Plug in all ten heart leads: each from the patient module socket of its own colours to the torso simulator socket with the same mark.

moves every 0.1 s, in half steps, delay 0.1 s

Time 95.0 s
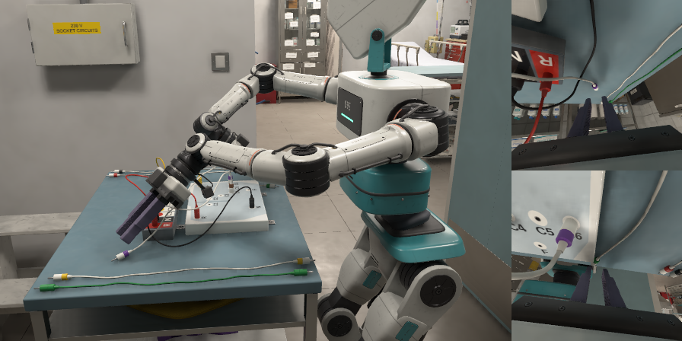C519 R510623590574567506492500600025e505551640 L421621478435564460553500415026e522573456

hold
hold
hold
hold
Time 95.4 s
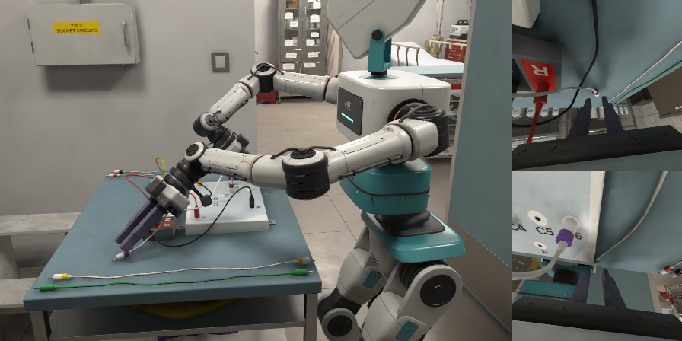C519 R510623590574567506492500600025e505551640 L421623478434564460552500415026e522573456

R497508495499498508505
R493518493500496516500
R495520495
R498518498
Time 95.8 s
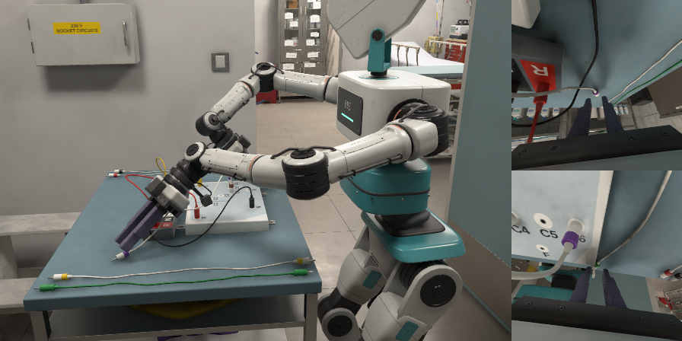C519 R509626589569572507490500600030e505551640 L421623478434564460552500415026e522573456

R500514500
R500510500500500500469
hold
R500502500
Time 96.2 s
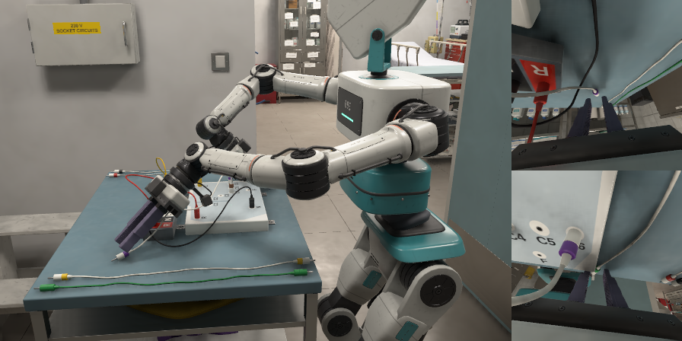C519 R509628588569572507490500600030e505552639 L421623478434564460552500415026e522573456

hold
hold
hold
R500496500
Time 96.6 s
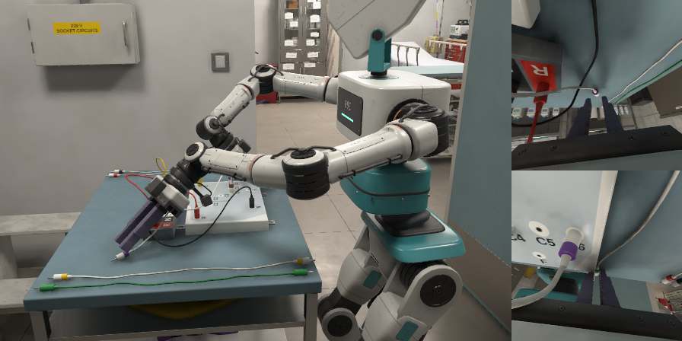C519 R509628589569572507490500600013e505552639 L421623478434564460552500415026e522573456

R500476500499498504500e504476501
R500452498501494508500
R501430496508482526500 L500500500
R499414492516470543500
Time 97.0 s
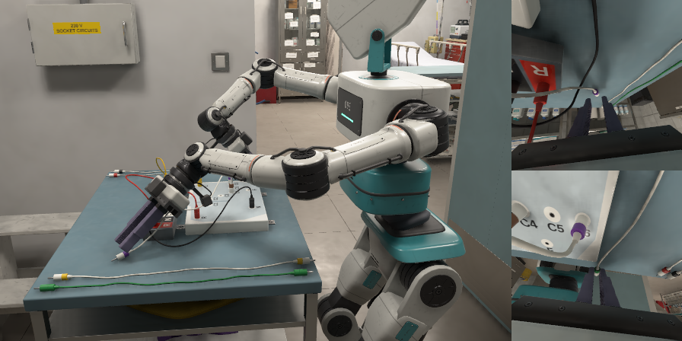C519 R509619588561578513484496599013e507543640 L421623479434564460552500415026e522574456

R496412487519466558500
R490416484518470568500e539390470
R483420479511476573500e552394476
R476422472500482575500e559408487
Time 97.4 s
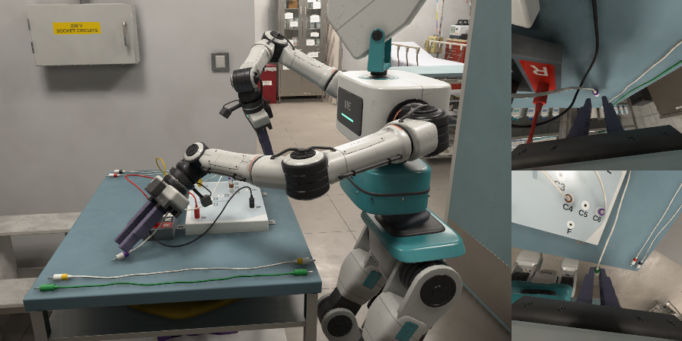C519 R507600584510594533471472591013e515520634 L421623478434564460552500415026e522574456

R465428462490494575500e559426495
R451434454480506574500e554440492
R434450443475518567500e538454478
R423468433470528562500
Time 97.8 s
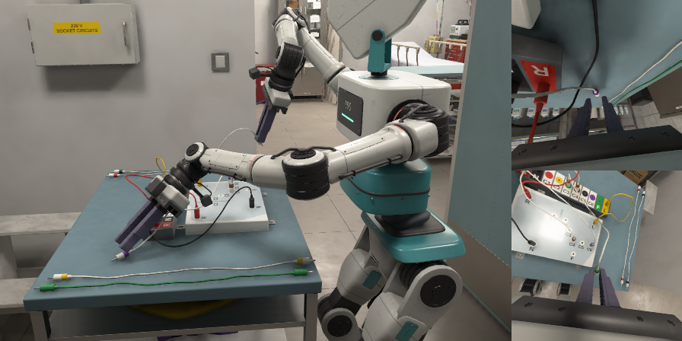C519 R496585574459588523491471595013e527505631 L421623479434564460552500415026e522573456

R418500428469536554500
R418532428471538546500
R429568438474536536500
R443594453481530529500
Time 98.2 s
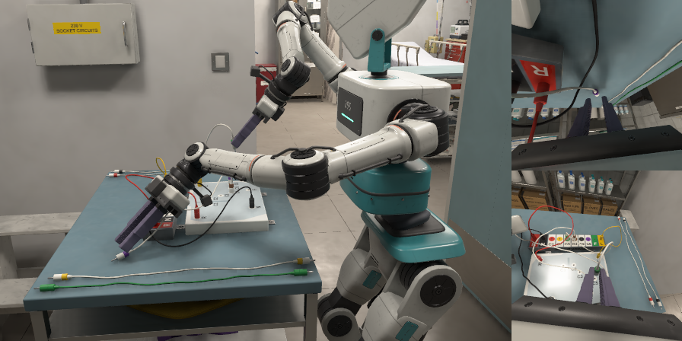C519 R479591559435573521525494597013e523505611 L421623478434564460552500415026e522574456

R461600468491518517500
R475594478497508504500e468550434
R485572490
R493550495
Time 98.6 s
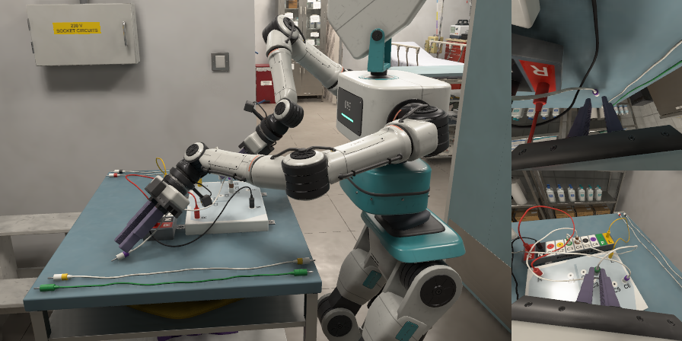C519 R473610553432569525534500594013e516515595 L421623478434564460552500415026e522574456

R498528500
R500512502
hold
hold
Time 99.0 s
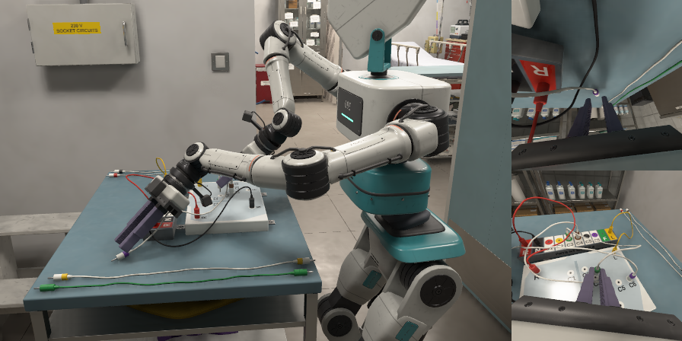C519 R472613553432569524534500594013e515517594 L421623479434564460552500415026e522574456

hold
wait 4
R500506500 L500508500500500498500
R502512498 L502516500
R502514498 L502518500
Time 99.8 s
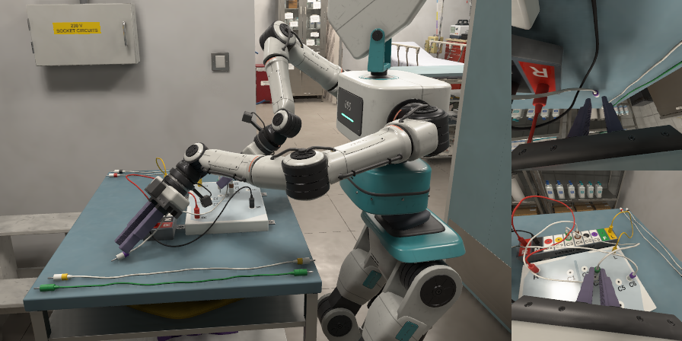C519 R472615553432570525534500594013e514518593 L421625479435565460552500415026e522574457

R500512500 L500518498
R500512500 L500514498
R500514500 L500510500498500500474
R502518500
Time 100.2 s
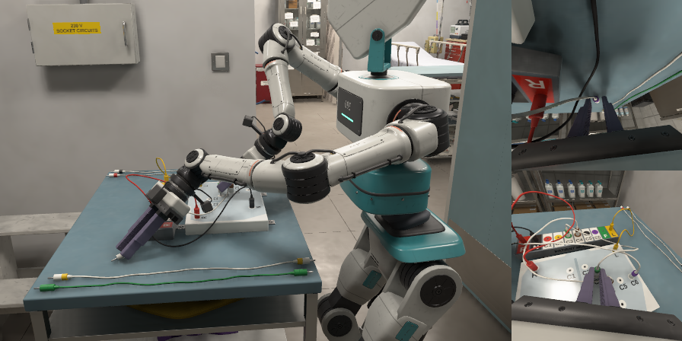C519 R472617553432569525534500594013e514520592 L421628478435564460552500415026e522576457

R502526500
R504528499500500498500
R504534499
hold
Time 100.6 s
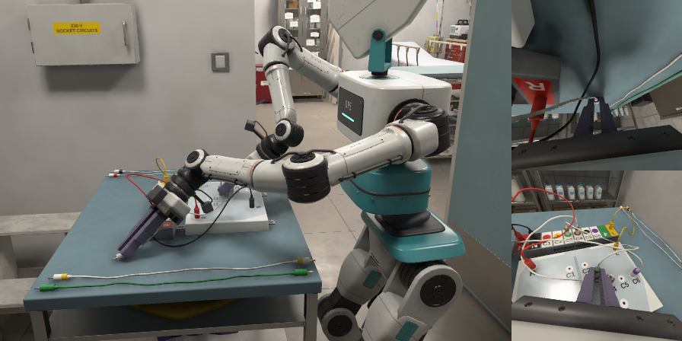C519 R473619553431567526535500594013e513522589 L421628478435564460552499415013e522576457

hold
R502512500
R500500500
R500498500
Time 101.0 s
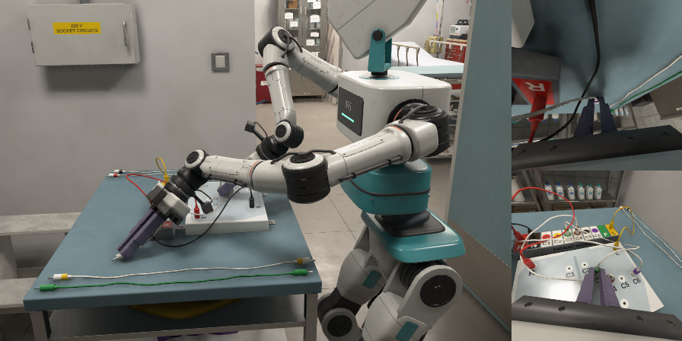C519 R473619553432569525534500594013e513521590 L421628478435564460552499415013e522576457

hold
R500498500
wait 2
R500500500500500502510
hold
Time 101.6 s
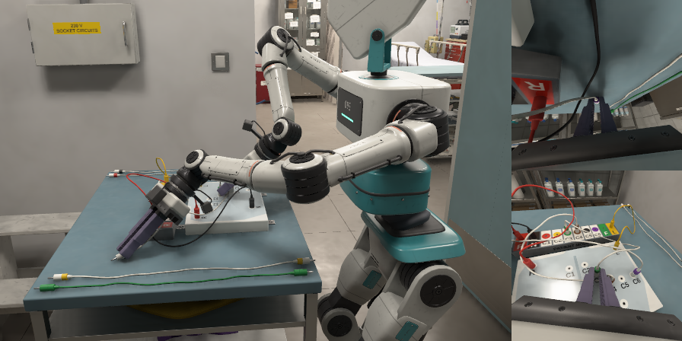C519 R473619553433570525534500594013e513521591 L421628478435564460552499415013e522576457

hold
hold
hold
R502498500 L500496500
R508476499 L500476500500502500500
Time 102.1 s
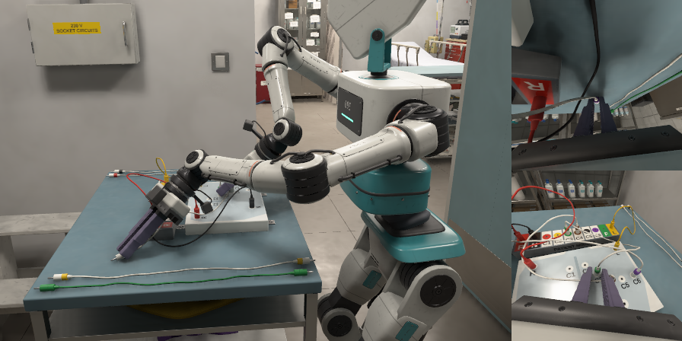C519 R472619553432569525534500594022e513521591 L421628478435564460552499415013e522576457

R517448497 L500448500498506500500
R526416492500496502500 L503424505487522494500
R531396493500488502500 L505410509472540485500
R537388512511476496500e549432564 L503414517461554480500
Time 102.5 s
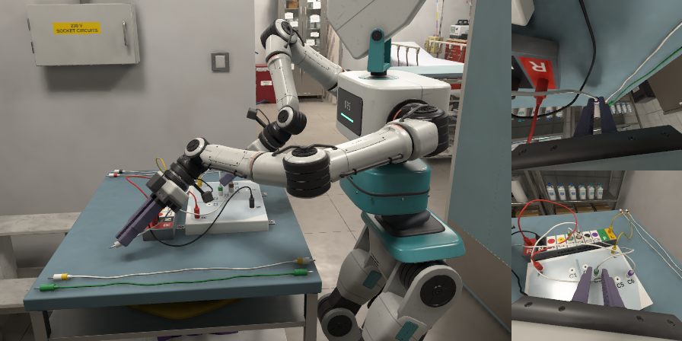C519 R477605552431569522531501595023e519511597 L421615479432564463541491409013e523567453

R540394539526468486500 L504426527453562476500
R538428579542472474500 L507436535451566476500
R531466612552478464500 L507444544451566478500
R524494629554486450500 L506452552449566480500
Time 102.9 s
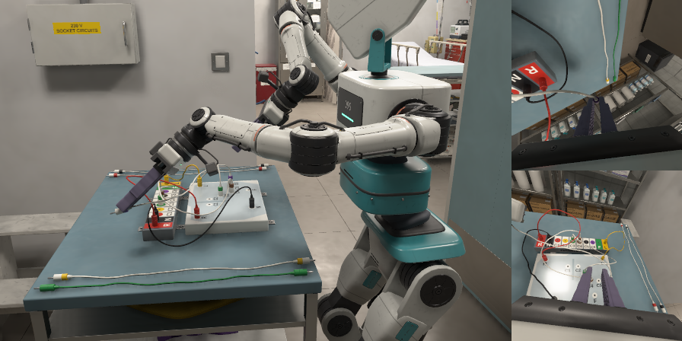C519 R485586564436573525509476597023e526502617 L423599485428565474492455411013e525556450

R521510635552494439500 L507460558448566482500
R520522633543504430500e478534553 L507466562450568484500
R520528629532512422500e470544548 L506468564450568486500
R520532620517520418500e465558553 L506472566449568488500
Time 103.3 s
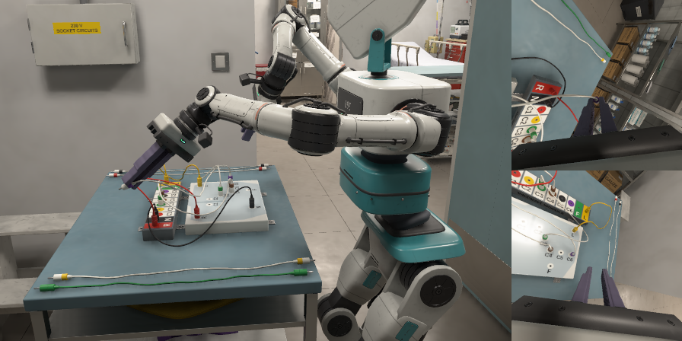C519 R490588593473583550486446583023e522510630 L424590498426566486447431451013e524547453

R519536614502526419500e467568558 L506476568449570490500
R518540604490532423500 L505482570449570492500
R520546592477536430500 L505484570448568494500
R522558580464536436500 L507490574450570496500
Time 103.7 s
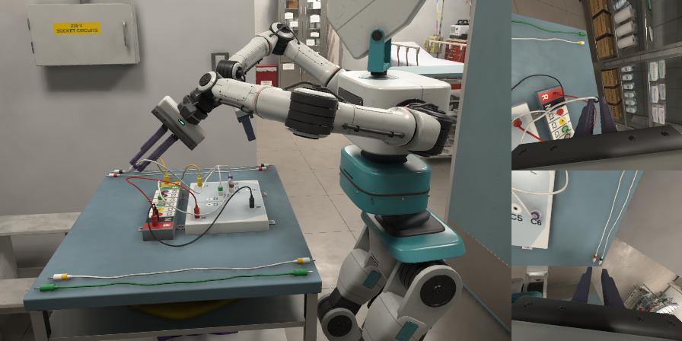C519 R494596617536582545474462589023e516527645 L425585514427568498432428514013e523542458

R526570567458534443500 L506494576450570496500
R527584547466530456500e492582537 L507500574452570499500
R526592526478524470500e491570519 L509506574451572500500
R522576512490512484500e496548512 L509510572453572505500
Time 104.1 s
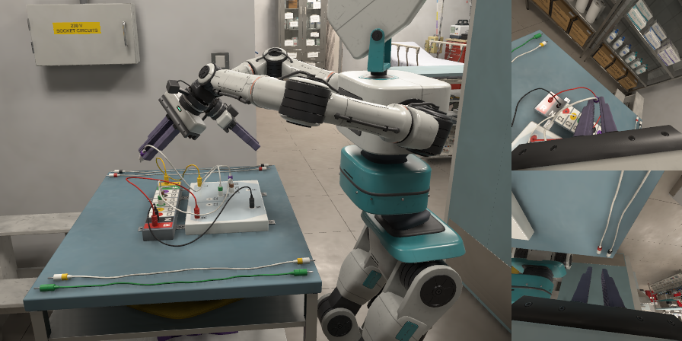C519 R500613630574567509490497599023e514546654 L427584531431572510454446571013e521539466

R515554504e497528506 L507514574454572507500
R508528501e500508502 L509526572454572507500
L509536570454572507500
L508550568457570505500
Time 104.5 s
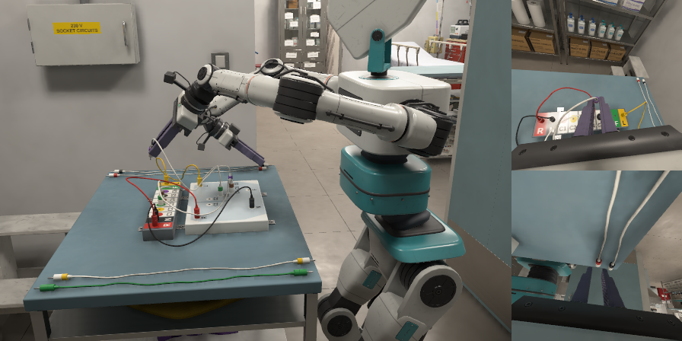C519 R503623631577564505493500600023e514549655 L429589547437575521504476597013e518541475

L508568564461564504500
L506584554475542502500
L504590539490518500500
L504574525496504499500
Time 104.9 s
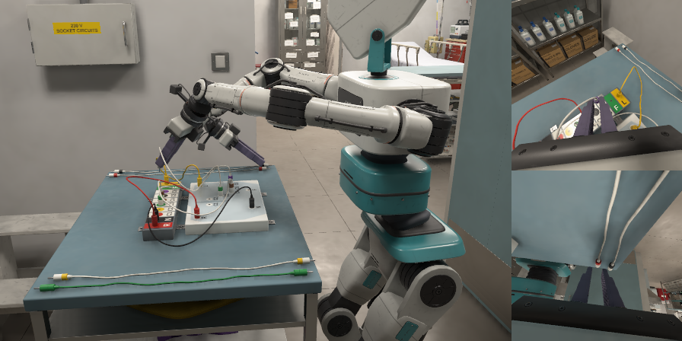C519 R503623631577564506493500600023e514549655 L430605560445579526542499591013e514549484

L504550513
L501524504500500500500
hold
L500500500
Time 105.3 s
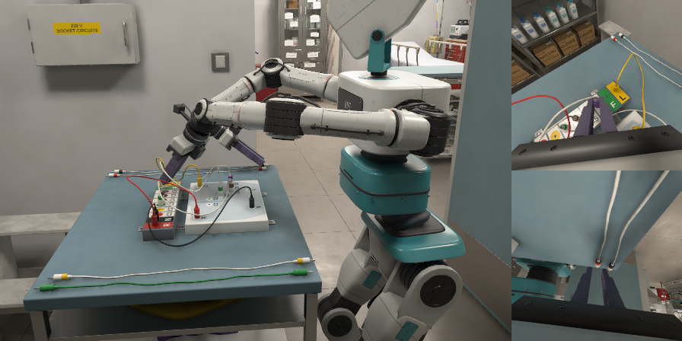C519 R503623631576564506493500600023e514549655 L431614562445580526543500590013e514553486

hold
hold
L498500500495504493500
L498502500490510484500
L498502500489512482500
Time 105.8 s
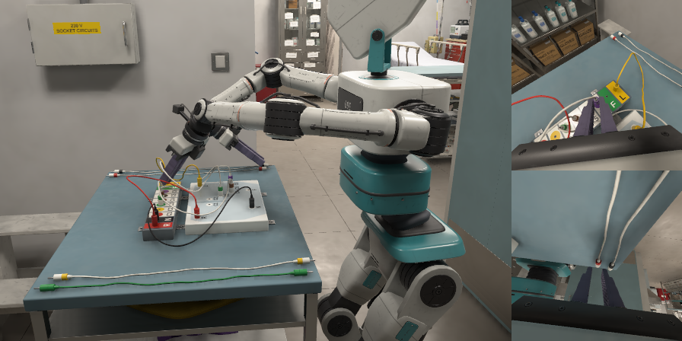C519 R503623631576564506493500600023e514549655 L430614562449582525545500589013e514553490

L500502500490510484500
L500502500
hold
hold
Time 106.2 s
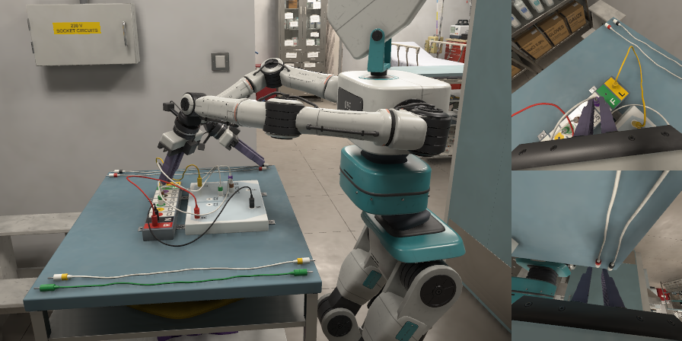C519 R503623631576564506493500600023e514549655 L430615562459588523550501587013e514554495

hold
R500508500500498500500 L500502500498500498500
R498516500498496500500e496516499 L500504500
R498518502e499522504 L502508502
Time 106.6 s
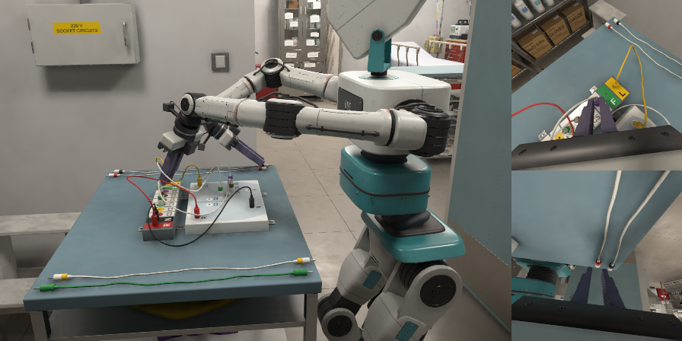C519 R503624631576564507492500600023e513550655 L430615562459588523550501587013e514554497

R500518502e498518502 L500510500
R500514500e498510500 L500512498
R500508498500500500477e496506497 L500512498
R500504500 L502518500
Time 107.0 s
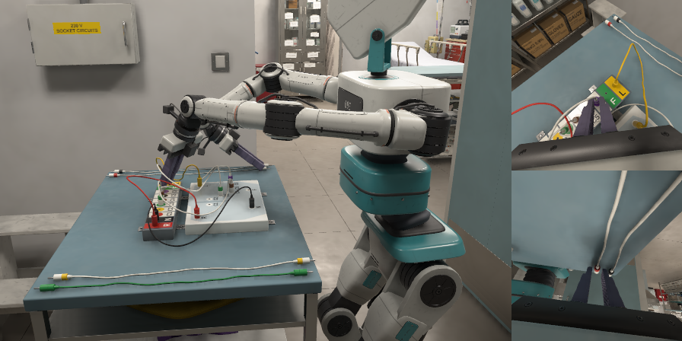C519 R503627631577564507491500600023e513553655 L431617562459588523550501587013e514555496

L502526498
L504530499
L505534497
R498502500 L505534497
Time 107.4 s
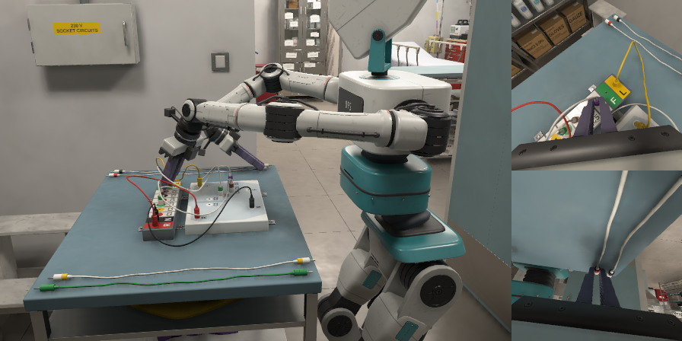C519 R503628631576564507491500600013e513553655 L431619562457587523550501587013e513557495

L504522499
L502510498
L500498500
L500496500499500496500
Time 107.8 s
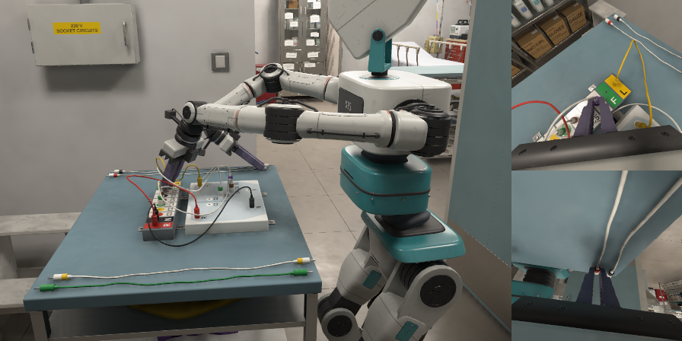C519 R503628631577564507491500600013e513553655 L431620562458588523550501587013e513557496

hold
hold
hold
hold
hold
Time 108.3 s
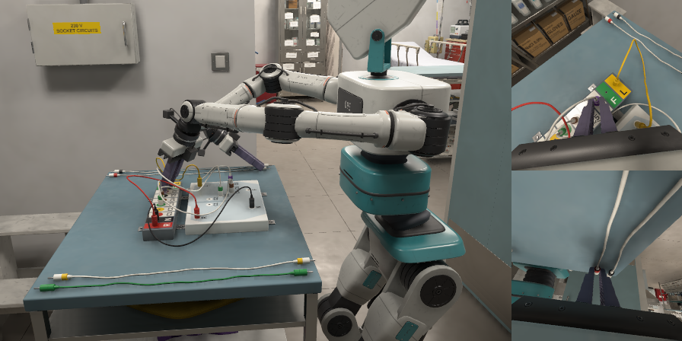C519 R503628631577564507491500600013e513553655 L430620562460589523550500587013e513557496

hold
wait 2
L500498500500500500510
hold
L500500500
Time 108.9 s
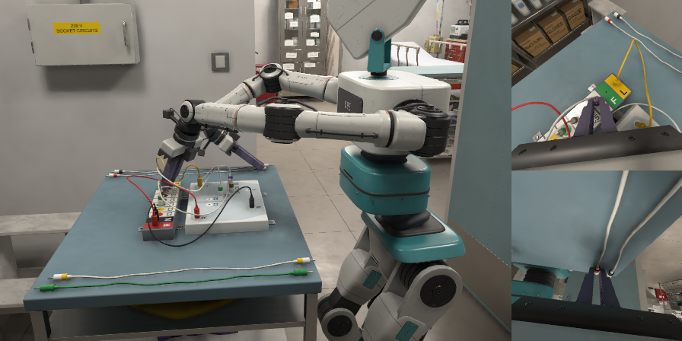C519 R503628631577564507491500600012e513553655 L430620562460589523550500587013e513557497

hold
hold
R500496500 L502498498
R500476500501496504500 L505476497
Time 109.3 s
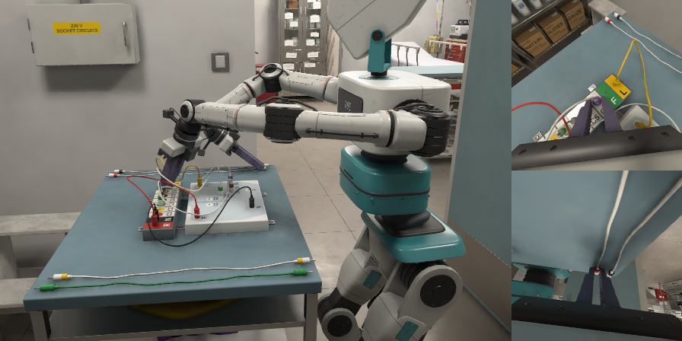C519 R503628631577564507491500600012e513553655 L431620562460589523550500587023e513557496

R500448498503490509500 L509446495
R500420490511474522500 L517416493502504502500
R499404484518460537500 L523398485501504504500
R497404469520452554500e533410499 L535390469500504502500
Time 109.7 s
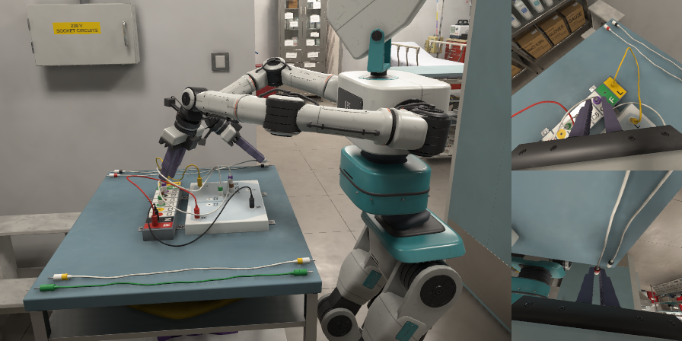C519 R502615630565573521477493597012e518541657 L433606561459588524551501586023e514547490

R492412458519452562500e534412491 L550396455496502497500
R488424446512456567500e532424487 L567424434492500489500
R482436432503458569500e532436487 L580456415489498480500
R476444417493464572500e532446489 L588484404486494475500e525468429
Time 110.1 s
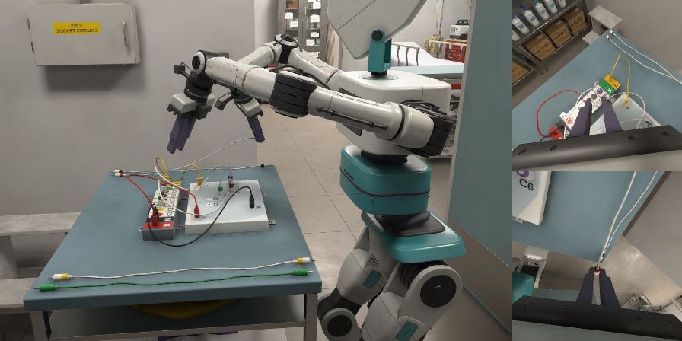C519 R500596619511588545456463582012e526523655 L445586549462590521552502585023e519536476

R472450407481470570500e530454490 L591502399484492473500e526476435
R466458395469478566500 L589508399482492471500e525484441
R461466387460486559500 L589510399483492469500e524490447
R456478382456494546500 L591510399483488469500e526492449
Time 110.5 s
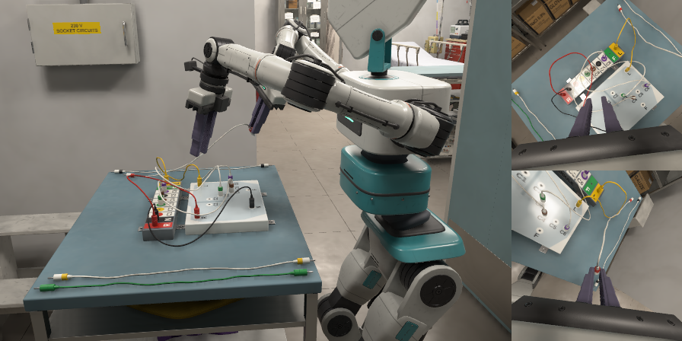C519 R493585597455585528463454580012e530515652 L465585527479597508548503588023e525532461

R454492381454500533500 L591512397483486467500e528496450
R452508381452504523500 L589516399481486465500
R450520381453508515500 L588520400482484463500
R451538387456510507500 L588526400482482459500
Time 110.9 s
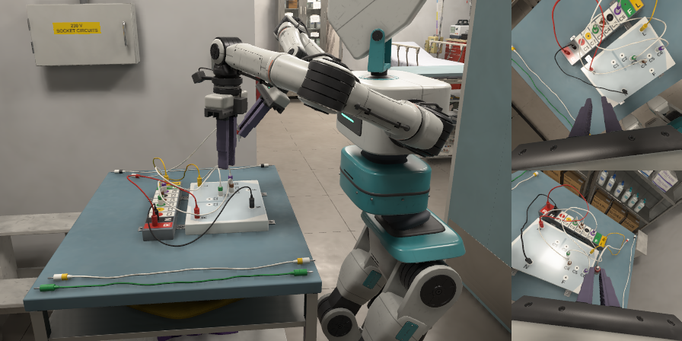C519 R484584571435576501473476593012e523515641 L485588505502600495539504592023e532532450

R454558394459512502500 L588532400485478455500e524508463
R459586415473512494500 L588540402485474451500e525500470
R466606434487510490500 L587546408488472448500e518508473
R464604444495506493500 L582564418491468440500e504536476
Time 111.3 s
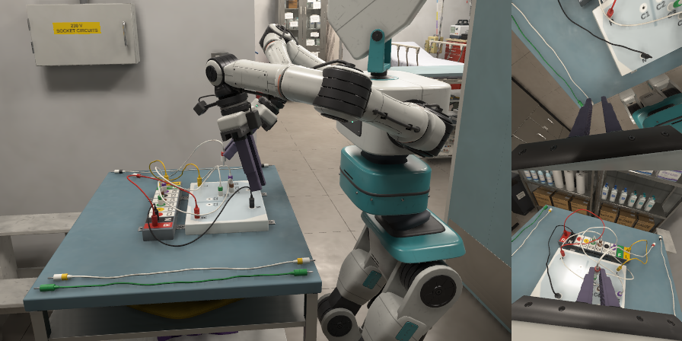C519 R474599550435576489481499598012e510524625 L504595483537592488524504597023e537534442

R463588450 L576580431495466439500e491562478
R464556458 L562590455498472449500e488570484
R470524469 L546592477499480465500e489564490
R482508485 L530576490500490484500
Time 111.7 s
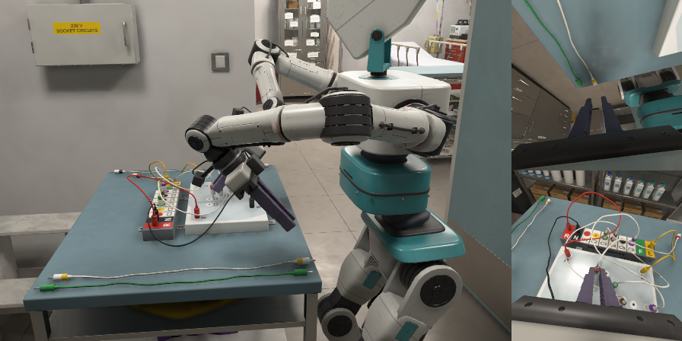C519 R467614538437577489483500599012e504532614 L519613471572570498502500600023e535548438

L517552497
L508528499
hold
hold
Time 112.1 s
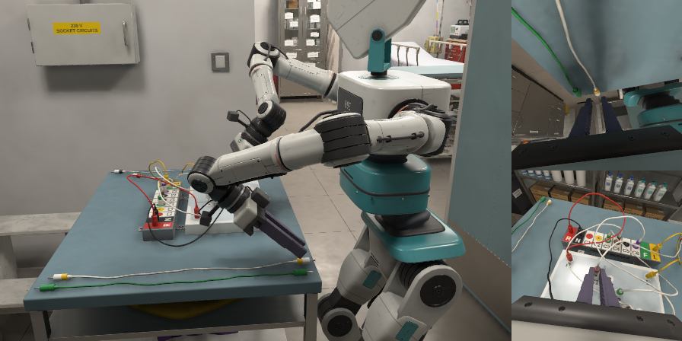C519 R466614537437577489483500599012e504533614 L523623470575566501499500600023e535552437

L500500502500500500500
hold
hold
hold
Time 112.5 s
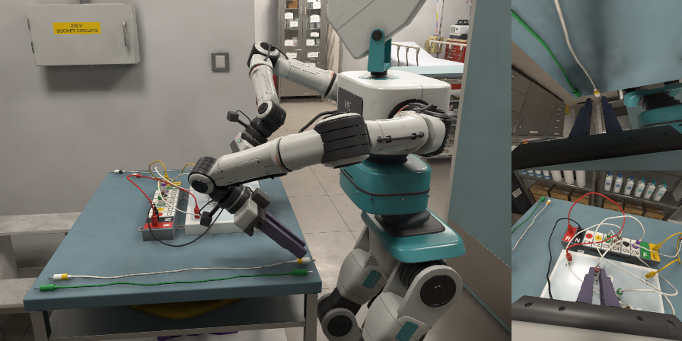C519 R466614537437577489483500599012e504533614 L523623470575566501499500600023e535552437

hold
hold
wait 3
R502502500 L502508500
R504504501 L502518502
